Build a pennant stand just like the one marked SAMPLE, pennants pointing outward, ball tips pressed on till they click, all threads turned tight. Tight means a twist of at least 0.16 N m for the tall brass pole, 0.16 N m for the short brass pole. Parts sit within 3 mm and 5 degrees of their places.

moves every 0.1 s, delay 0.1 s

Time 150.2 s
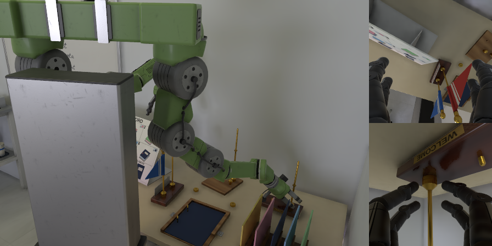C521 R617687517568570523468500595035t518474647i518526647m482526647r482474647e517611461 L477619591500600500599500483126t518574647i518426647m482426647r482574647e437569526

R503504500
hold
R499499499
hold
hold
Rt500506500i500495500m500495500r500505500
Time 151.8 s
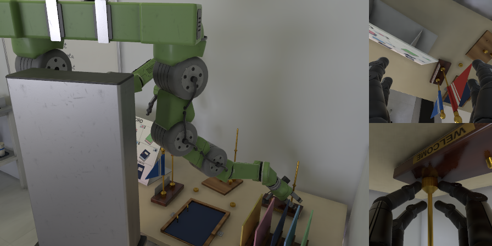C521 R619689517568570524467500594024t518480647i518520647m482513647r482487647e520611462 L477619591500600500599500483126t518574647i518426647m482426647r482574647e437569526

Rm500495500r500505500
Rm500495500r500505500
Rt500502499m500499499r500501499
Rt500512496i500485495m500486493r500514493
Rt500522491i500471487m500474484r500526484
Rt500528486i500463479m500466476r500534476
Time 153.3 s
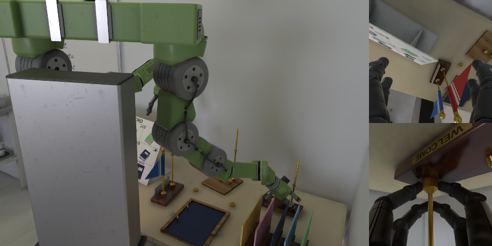C521 R619689517570569519473501596019t518483646i518517646m482505645r482495645e519611463 L477619591500600500599500483126t518574647i518426647m482426647r482574647e437569526

R499498500500507500500
hold
hold
R499498499501502500500
R499498500501504500500
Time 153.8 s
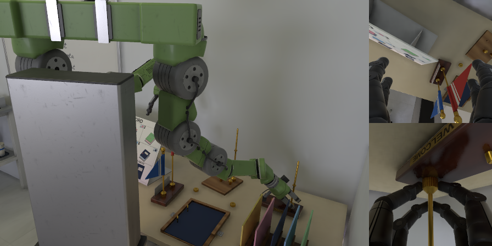C521 R619689517571569513481500598019t518483646i518517646m482505645r482495645e520612465 L477619591500600500599500483126t518574647i518426647m482426647r482574647e437569526

R499498500500507500500
R498498500500509500500
R498498500500510499500
R499498500500510499500
R499498500500509500500
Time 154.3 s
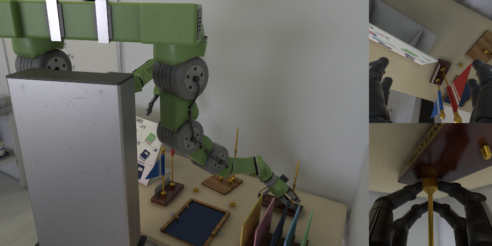C521 R619689516572569503495500600018t518483646i518517646m482505645r482495645e521612468 L477619591500600500599500483126t518574647i518426647m482426647r482574647e437569526

R498498500500506500500
R499498500501503500500
hold
hold
R499498500500505500500
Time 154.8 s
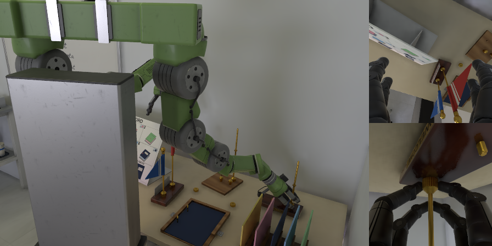C521 R619689516572569498502500600018t518483646i518517646m482505645r482495645e523611470 L477619591500600500599500483126t518574647i518426647m482426647r482574647e437569526

R499498500500509500500
R499498500500511500500
R499497500500510500500
R499497500500507500500
hold
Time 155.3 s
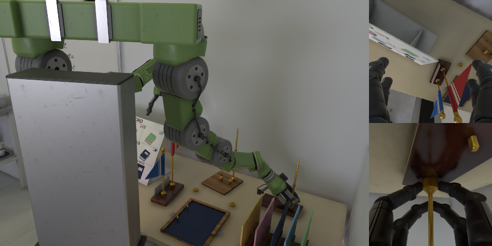C521 R619689516571569488517500599018t518483646i518517646m482505645r482495645e525609475 L477619591500600500599500483126t518574647i518426647m482426647r482574647e437569526

hold
R499498500501504500500
R499498500501509500500
R499497500500511500500
R499497500500510500500
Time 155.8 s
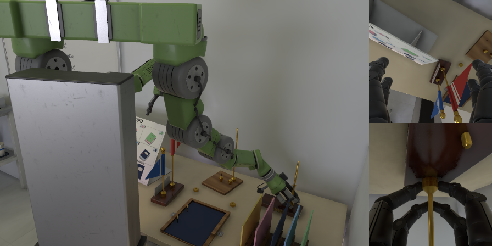C521 R619689516570569482526500597018t518483646i518517646m482505645r482495645e528608478 L477619591500600500599500483126t518574647i518426647m482426647r482574647e437569525

R499497500500507500500
hold
hold
Rt500521490i500472486m500474484r500526484
Rt500507498i500490497m500491496r500509496
Rt500499500i500500501m500501500r500499500
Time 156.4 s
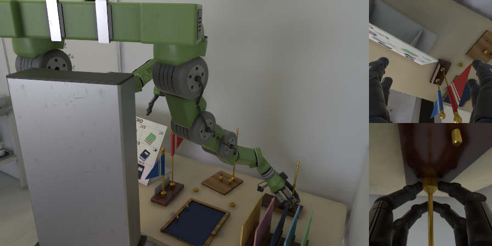C521 R619689516568569476533500594019t518483646i518517646m482505645r482495645e530606482 L477619591500600500599500483126t518574647i518426647m482426647r482574647e437569525

Rt500499500i500501500m500501500r500499500
R498498499t500499500i500502500m500501500r500499500
Rt500499499i500502499m500501499r500499499
Rt500496499i500506500m500507500r500493500
Rt500491499i500508500m500516500r500484500
Rt500493500i500506500m500516501r500484501
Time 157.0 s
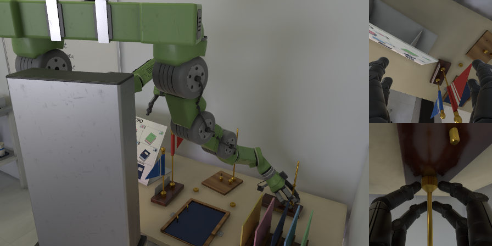C521 R619689516568569476533500594027t518478646i518521646m482509645r482491645e530605482 L477619591500600500599500483126t518574647i518426647m482426647r482574647e437569525

Rt500498500i500502500
Rt500503500
hold
hold
hold
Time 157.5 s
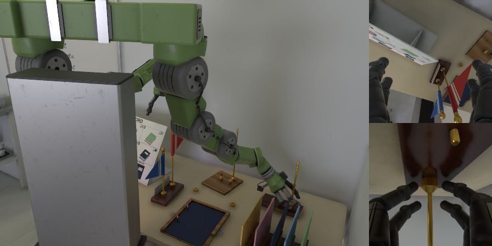C521 R619689516568569476533500594035t518474646i518526646m482524646r482476646e530606482 L477619591500600500599500483126t518574647i518426647m482426647r482574647e437569525

R499499499500496499500
R499499499500490500500
R498499498500484500500
R499498498501479500500
R498499498500476500500
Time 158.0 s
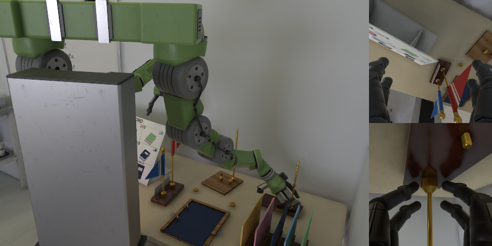C521 R619689516571570487518500598035t518475646i518526646m482524646r482476646e527608477 L477619591500600500599500483126t518574647i518426647m482426647r482574647e437569525

R499499499500475499500
R499499500500475499500
R499499500500476500500
R500498499500481499500
R499499499500486499500
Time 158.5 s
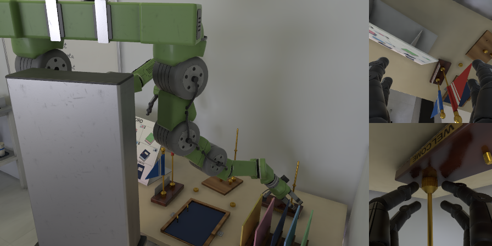C521 R619689517570570518475500597035t518475646i518525646m482524646r482476646e520611465 L477619591500600500599500483126t518574647i518426647m482426647r482574647e437569526

hold
hold
R499499499
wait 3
Rt500504500i500496500m500496500r500504500
hold
R499499499t500504500i500496500
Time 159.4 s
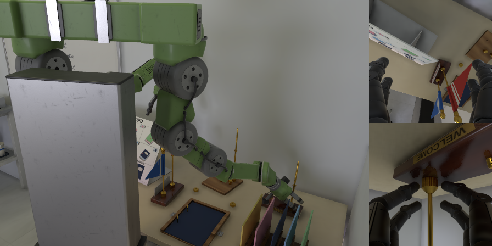C521 R619689517568569524467501594031t518477646i518524646m482523646r482477646e519611462 L477619591500600500599500483126t518574647i518426647m482426647r482574647e437569526

Rt500504500i500496500m500496500r500504500
Rt500504500i500496500m500496500r500504500
Rt500504500i500496500m500496500r500504500
Rt500499500i500496500m500496500r500504500
Ri500501500m500496500r500504500
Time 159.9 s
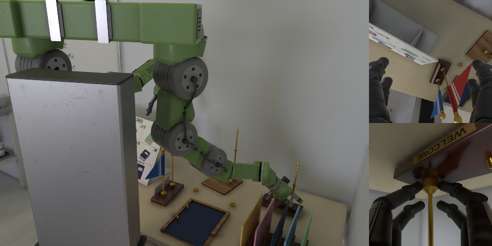C521 R619689517568569523467501594023t518481647i518520647m482517646r482483646e519611462 L477619591500600500599500483126t518574647i518426647m482426647r482574647e437569526

Ri500501500m500496501r500504501
Rm500496501r500504501
Rm500495500r500505500
Rm500494500r500506500
Rm500494500r500506500
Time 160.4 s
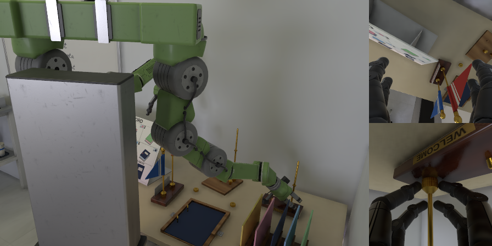C521 R619689517568569523467501594025t518479647i518520647m482511647r482489647e519611462 L477619591500600500599500483126t518574647i518426647m482426647r482574647e437569526

Rm500494500r500506500
Rt500505499i500492498m500493497r500507497
Rt500516494i500477491m500479488r500521488
Rt500501500i500499500m500497499r500503499
Rt500510496i500485494m500484492r500516492
Rt500519491i500472486m500471482r500529482
Rt500526487i500463479m500463474r500537474
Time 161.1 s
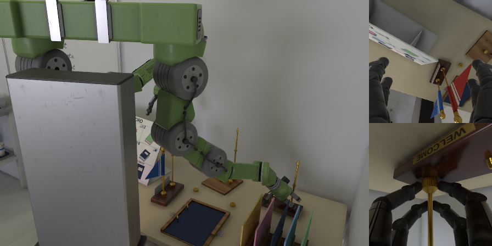C521 R619689517568569523467500594021t518481646i518518646m482505646r482495646e519611462 L477619591500600500599500483126t518574647i518426647m482426647r482574647e437569526

Ri500464480
hold
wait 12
R499498499500501500500
R499498499500504500500
R499498499500507500500
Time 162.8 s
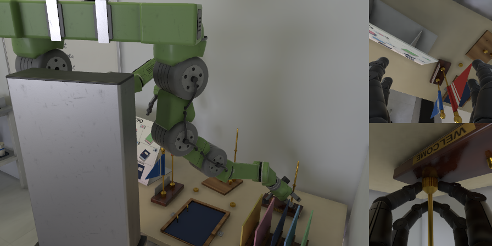C521 R619689517568569523468500595019t518482645i518517646m482505646r482495646e519611463 L477619591500600500599500483126t518574647i518426647m482426647r482574647e437569526

R499498499500510500500
R499498499500511500500
R499497499500511500500
R498497499500511499500
R499498499500511499500
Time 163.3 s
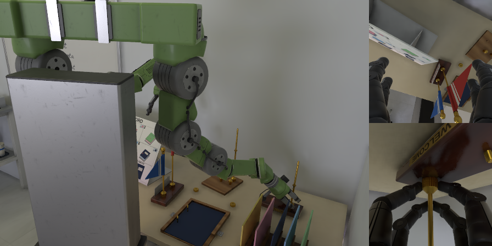C521 R619689517571569510485500599019t518483645i518517646m482505646r482495646e520612466 L477619591500600500599500483126t518574647i518426647m482426647r482574647e437569525

R499498499500509500500
R498497499500506500500
R499497499500503500500
hold
hold
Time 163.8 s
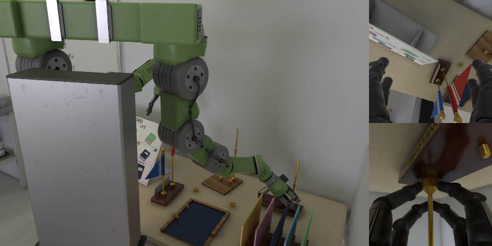C521 R619689516572569502497500600019t518483645i518517646m482505646r482495646e522611469 L477619591500600500599500483126t518574647i518426647m482426647r482574647e437569525

R499498499500502500500
R499498499500505500500
R498498499500508500500
R499497499500510500500
R499498499500511500500
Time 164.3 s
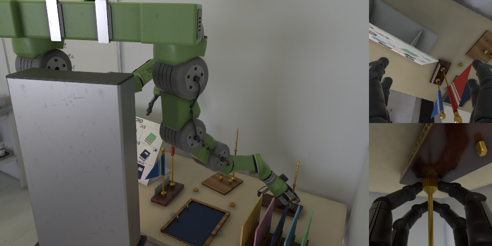C521 R619689516572569496505500600019t518483645i518517646m482505646r482495646e523611471 L477619591500600500599500483126t518574647i518426647m482426647r482574647e437569525

R498497499500511500500
R498497499500511500500
R499497499500511500500
R499497499500509500500
R499497500500506500500
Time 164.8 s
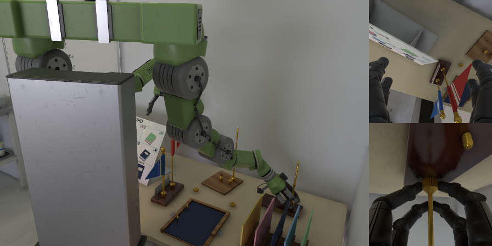C521 R619689516570569482524500597019t518482645i518517646m482505646r482495646e527608478 L477619591500600500599500483126t518574647i518426647m482426647r482574647e437569525

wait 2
R499497499
hold
Rt500519492i500472487m500472483r500528483
Rt500507498i500490497m500490496r500510496
Rt500499500i500501500m500501500r500499500
Rt500499500i500501500
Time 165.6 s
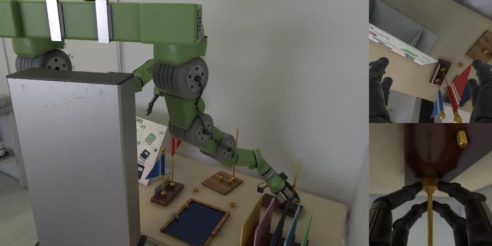C521 R619689516569569480528500596020t518481646i518517646m482505647r482495647e529607480 L477619591500600500599500483126t518574647i518426647m482426647r482574647e437569525

Rt500499499i500502499m500501499r500499499
Rt500499499i500502499m500501499r500499499
Rt500495500i500506500m500506500r500494500
Rt500490500i500508500m500515500r500485500
Rt500492501i500506501m500516501r500484501
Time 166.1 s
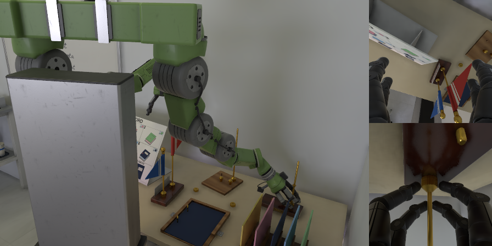C521 R619689516569569480528500596030t518477646i518522646m482510646r482490646e529607480 L477619591500600500599500483126t518574647i518426647m482426647r482574647e437569525

Rt500497501i500502501
Rt500502501i500499501m500507500r500493500
Rt500504500m500503500r500497500
Ri500499500
Rt500502500
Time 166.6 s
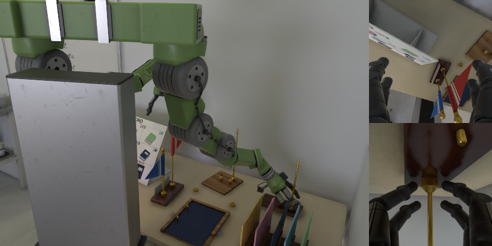C521 R619689516569569480528500596035t518474647i518525647m482525647r482475647e529607480 L477619591500600500599500483126t518574647i518426647m482426647r482574647e437569525

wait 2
R498499499500495500500
R498499499500489500500
R498500498501480500500
R499499499501473500500
R498499498500470500500
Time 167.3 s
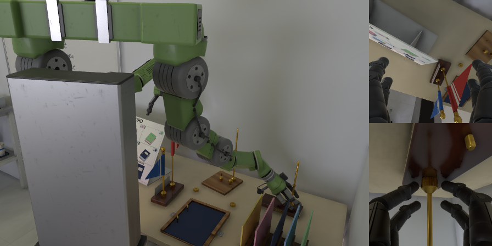C521 R619689516571570490513500599034t518475647i518525647m482525647r482475647e525610474 L477619591500600500599500483126t518574647i518426647m482426647r482574647e437569525

R499498499500471499500
R499499500500476499500
R500499500500483499500
R500499499501491499500
R499499499
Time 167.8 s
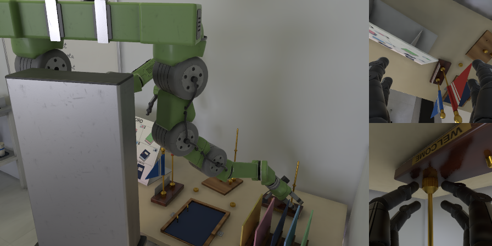C521 R619689517569569522469501595034t518475647i518525647m482525647r482475647e520611463 L477619591500600500599500483126t518574647i518426647m482426647r482574647e437569526

R498499499500499500500
hold
hold
Rt500503500i500497500m500497500r500503500
Rt500505500i500495500m500495500r500505500
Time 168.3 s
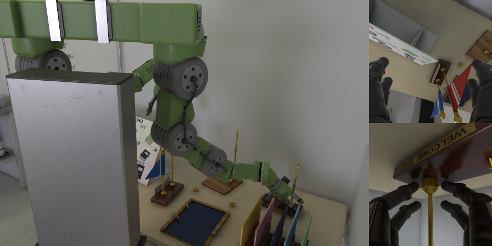C521 R619689517568569524466500594034t518475647i518525647m482525647r482475647e519611462 L477619591500600500599500483126t518574647i518426647m482426647r482574647e437569526

R499498499t500505500i500495500m500495500r500505500
Rt500505500i500495500m500495500r500505500
Rt500505500i500495500m500495500r500505500
Rt500501500i500495500m500495500r500505500
Ri500500499m500495500r500505500
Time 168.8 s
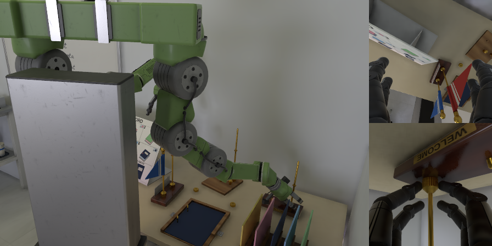C521 R619689517568569524466500594023t518481647i518520647m482518647r482482647e519611462 L477619591500600500599500483126t518574647i518426647m482426647r482574647e437569526

Ri500500499m500495500r500505500
Rm500495500r500505500
Rm500495500r500505500
Rm500494500r500506500
Rm500494500r500506500
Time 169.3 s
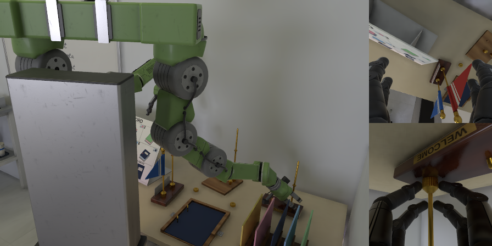C521 R619689517568569524466500594024t518480647i518520647m482511647r482489647e519611462 L477619591500600500599500483126t518574647i518426647m482426647r482574647e437569526

Rm500494500r500506500
Rt500511496i500486495m500487493r500513493
Rt500521491i500472487m500475484r500525484
Rt500528486i500463480m500466475r500534475
hold
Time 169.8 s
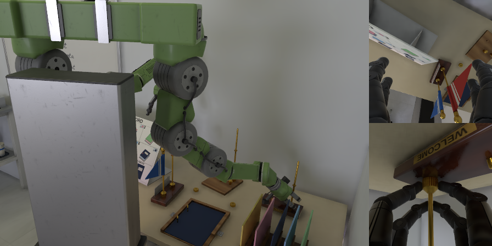C521 R619689517568569524466500594020t518482646i518518646m482505645r482495645e519611462 L477619591500600500599500483126t518574647i518426647m482426647r482574647e437569526

Ri500464480
hold
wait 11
R498498499500502500500
R498498499500504500500
R499498499500508500500
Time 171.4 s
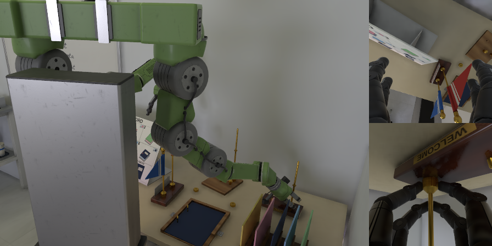C521 R619689517569569523468500595019t518483646i518518646m482505645r482495645e519611462 L477619591500600500599500483126t518574647i518426647m482426647r482574647e437569526

R499498499500510500500
R498498500500511500500
R499498500500511500500
R499498499500512500500
R499498499501511500500
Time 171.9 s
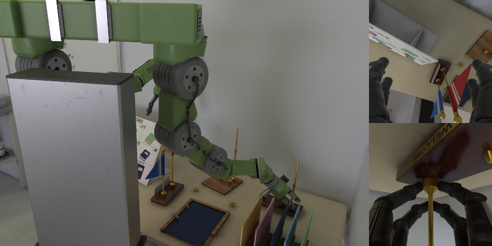C521 R619689517571569510485501599019t518483646i518518646m482505645r482495645e520612465 L477619591500600500599500483126t518574647i518426647m482426647r482574647e437569525

R499498499500509500500
R498498499500506500500
hold
hold
hold
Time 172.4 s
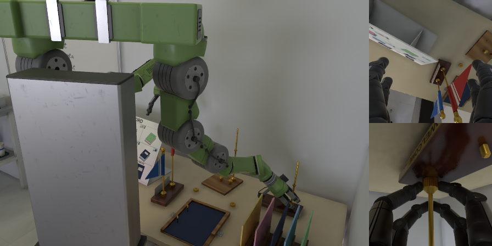C521 R619689516572569502497500600019t518483646i518518646m482505645r482495645e522611469 L477619591500600500599500483126t518574647i518426647m482426647r482574647e437569525

R499498500500503500500
R499498500500505500500
R499498500500508500500
R499497499500510500500
R499497499500511499500
R499498500500511499500
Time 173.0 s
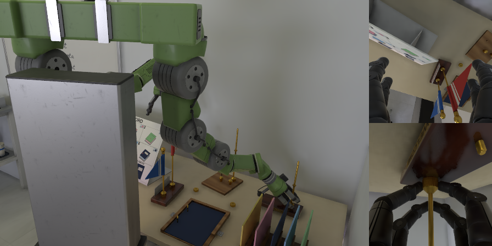C521 R619689516572569495507500600019t518483646i518518646m482505645r482495645e524610472 L477619591500600500599500483126t518574647i518426647m482426647r482574647e437569525

R498497500500511500500
R499497499501511500500
R499498499501509500500
R499497500500506500500
hold
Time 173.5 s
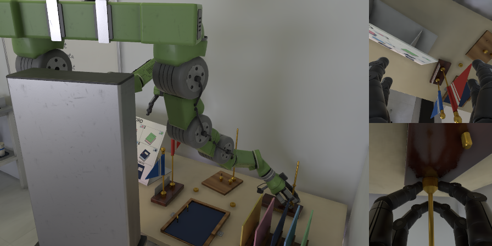C521 R619689516570569482526500597019t518483646i518518646m482505645r482495645e528608478 L477619591500600500599500483126t518574647i518426647m482426647r482574647e437569525

R499497500500501500500
hold
hold
R499498499501504500500
R499498499501508500500
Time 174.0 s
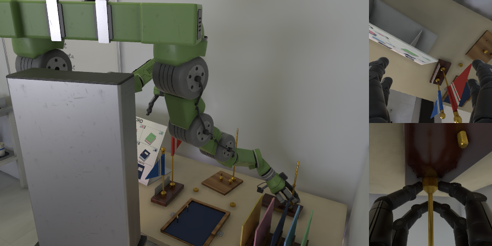C521 R619689516569569479528500596019t518483646i518518646m482505645r482495645e529607480 L477619591500600500599500483126t518574647i518426647m482426647r482574647e437569525

R499498500500510500500
R499498500500509500500
R499497500500506500500
hold
hold
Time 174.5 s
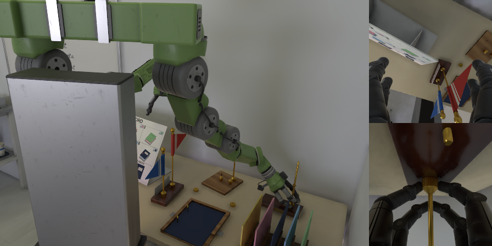C521 R619689515566569470541501591019t518483646i518517645m482505645r482495645e533603487 L477619591500600500599500483126t518574647i518426647m482426647r482574647e437569525

Rt500521491i500472487m500474484r500526484
Rt500507498i500490497m500491496r500509496
Rt500499500i500500501m500501500r500499500
Rt500499500i500501500m500501500r500499500
Rt500499499i500502499m500501499r500499499
Rt500499499i500502499m500501499r500499499
Rt500496499i500506500m500507500r500493500
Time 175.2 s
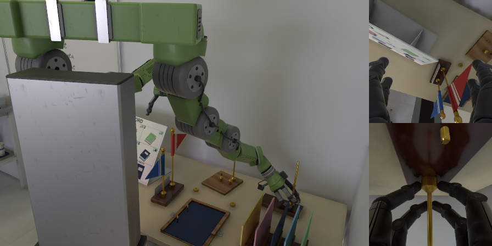C521 R619689516566569470541500591024t518479647i518519646m482507646r482493646e534603487 L477619591500600500599500483126t518574647i518426647m482426647r482574647e437569525

Rt500492500i500508501m500515501r500485501
Ri500506501m500515501r500485501
Rt500498501i500502501m500511501r500489501
Rt500502500i500499500
Rt500504500
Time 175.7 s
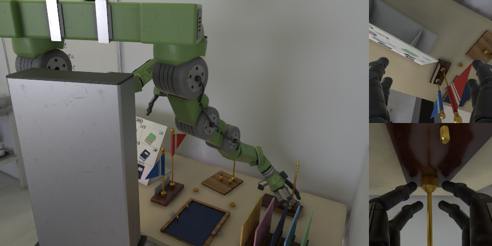C521 R619689516566569470541500591039t518472647i518526646m482522646r482478646e534603487 L477619591500600500599500483126t518574647i518426647m482426647r482574647e437569525

Ri500499500
Rm500501500r500499500
R498499498500499500500
R498499499500495500500
R498499499500490500500
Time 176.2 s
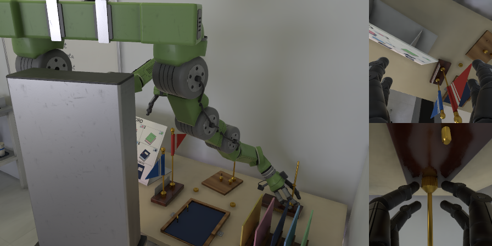C521 R619689516566569471540500592033t518476647i518525646m482524647r482476647e534603487 L477619591500600500599500483126t518574647i518426647m482426647r482574647e437569525

R498499498500482500500
R498498498500476500500
R498499497500473500500
R499499498501472500500
R499499499501472499500
